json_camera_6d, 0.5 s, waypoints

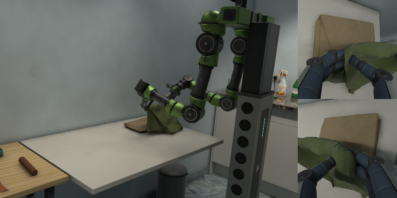R 111 33 2097, -62 78 8, 40 22 89, 5, tips 0 -22 144, 12 0 144, -12 0 146. L -13 53 1955, -11 68 72, 73 -43 53, 2, tips 0 10 143, 12 -8 147, -12 -11 145. Base. Camera 605, 6 -98 -20
{"right": {"position": [0.111, 0.033, 2.097], "rotation": [-0.678, -0.586, 0.444, 0.396, 0.218, 0.892], "gripper": 0.005, "thumb": [0.000, -0.022, 0.144], "index": [0.012, 0.000, 0.144], "middle": [-0.012, 0.000, 0.146]}, "left": {"position": [-0.013, 0.053, 1.955], "rotation": [-0.675, -0.586, 0.449, 0.729, -0.435, 0.529], "gripper": 0.002, "thumb": [0.000, 0.010, 0.143], "index": [0.012, -0.008, 0.147], "middle": [-0.012, -0.011, 0.145]}, "base": [0.000, 0.000, 0.000]}

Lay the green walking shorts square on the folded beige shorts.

{"right": {"position": [0.029, 0.093, 2.175], "rotation": [-0.760, -0.347, 0.550, 0.480, 0.271, 0.834], "gripper": 0.000, "thumb": [0.000, 0.006, 0.130], "index": [0.012, -0.019, 0.133], "middle": [-0.012, -0.023, 0.131]}, "left": {"position": [-0.095, 0.113, 2.032], "rotation": [-0.762, -0.346, 0.547, 0.644, -0.487, 0.590], "gripper": 0.000, "thumb": [0.000, -0.016, 0.127], "index": [0.012, 0.016, 0.134], "middle": [-0.012, 0.010, 0.134]}, "base": [0.000, 0.000, 0.000]}
